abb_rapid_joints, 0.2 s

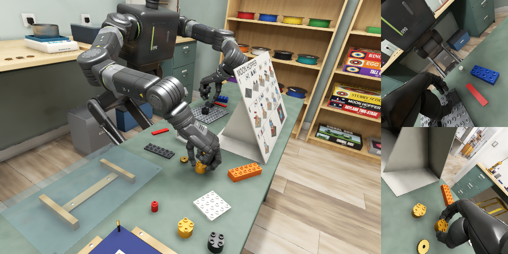R joints 73 54 -56 55 88 -58 -29, 642 -471 784, 1 0 -100, 94 35 1, 24, tips 15 25 124, 24 64 125, 6 65 125, -10 43 56, -22 42 51. L joints 94 -10 -93 48 116 -109 -127, 449 -70 807, 0 0 -100, 99 -16 0, 29, tips 16 -27 124, 24 -71 125, 7 -70 125, -10 -40 61, -21 -40 55. Torso joints 188. Base. Camera 855 -919 1173, -44 76 -49, 84 54 8
T_ROB_R: MoveAbsJ [73.2,54.0,-56.0,54.7,87.5,-57.7,-29.1], vmax, fine, tool0;
T_ROB_R: g_MoveTo 24.5;
T_ROB_R: Set_thumb [15.4,25.1,124.2];
T_ROB_R: Set_index [24.0,64.2,125.4];
T_ROB_R: Set_middle [6.3,64.9,125.4];
T_ROB_R: Set_ring [-9.7,42.6,55.9];
T_ROB_R: Set_little [-22.0,41.9,50.5];
T_ROB_L: MoveAbsJ [93.7,-9.8,-92.6,48.4,116.0,-108.9,-127.1], vmax, fine, tool0;
T_ROB_L: g_MoveTo 28.9;
T_ROB_L: Set_thumb [15.5,-26.6,123.8];
T_ROB_L: Set_index [23.7,-70.7,125.0];
T_ROB_L: Set_middle [6.6,-70.2,124.7];
T_ROB_L: Set_ring [-9.8,-40.5,61.2];
T_ROB_L: Set_little [-21.4,-39.5,55.2];
Set_torso [187.8];
Set_base [0.0,0.0,0.0];

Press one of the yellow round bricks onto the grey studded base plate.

T_ROB_R: MoveAbsJ [73.2,53.9,-56.0,54.4,87.5,-57.7,-29.2], vmax, fine, tool0;
T_ROB_R: g_MoveTo 9.8;
T_ROB_R: Set_thumb [17.1,41.7,119.7];
T_ROB_R: Set_index [22.4,55.2,123.1];
T_ROB_R: Set_middle [6.1,56.4,122.4];
T_ROB_R: Set_ring [-9.8,42.8,55.7];
T_ROB_R: Set_little [-21.7,41.9,50.5];
T_ROB_L: MoveAbsJ [93.8,-9.8,-92.3,48.3,116.1,-109.3,-127.0], vmax, fine, tool0;
T_ROB_L: g_MoveTo 7.0;
T_ROB_L: Set_thumb [15.6,-36.2,121.2];
T_ROB_L: Set_index [23.2,-65.4,124.4];
T_ROB_L: Set_middle [6.1,-64.9,123.6];
T_ROB_L: Set_ring [-9.9,-40.4,63.6];
T_ROB_L: Set_little [-21.0,-39.4,57.8];
Set_base [0.0,0.3,0.0];
